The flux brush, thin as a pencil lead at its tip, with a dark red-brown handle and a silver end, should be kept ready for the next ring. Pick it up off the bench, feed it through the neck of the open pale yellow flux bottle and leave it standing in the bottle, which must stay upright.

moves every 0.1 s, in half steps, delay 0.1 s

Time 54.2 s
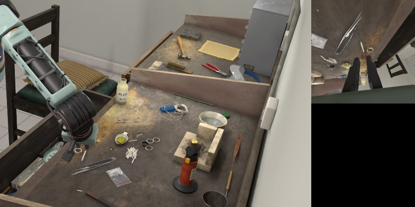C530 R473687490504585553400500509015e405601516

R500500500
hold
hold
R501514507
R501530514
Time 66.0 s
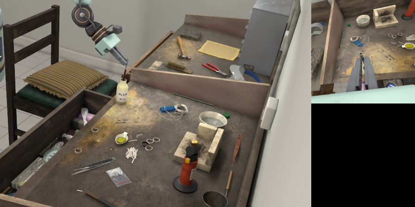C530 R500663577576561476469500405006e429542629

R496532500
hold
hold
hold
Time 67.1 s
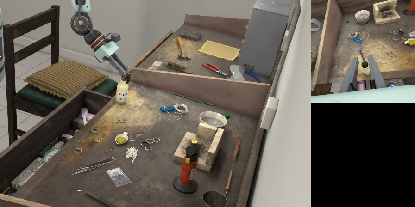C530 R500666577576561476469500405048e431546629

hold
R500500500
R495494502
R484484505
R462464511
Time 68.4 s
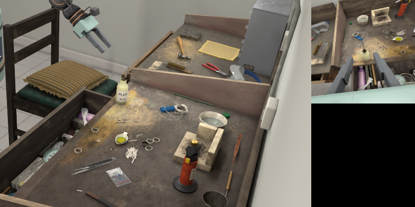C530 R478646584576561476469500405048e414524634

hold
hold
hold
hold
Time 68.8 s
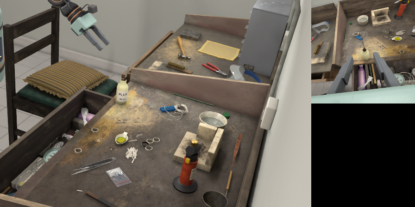C530 R478646584576561476469500405048e413524634

hold
hold
hold
hold
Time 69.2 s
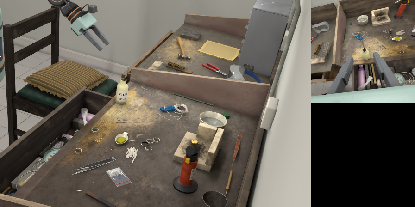C530 R478646584576561476469500405048e413524634

hold
hold
hold
hold
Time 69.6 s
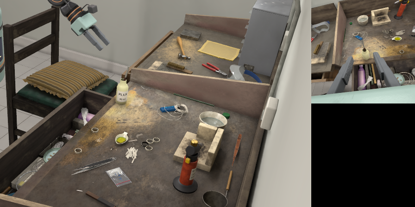C530 R478646584576561476469500405048e413524634

done
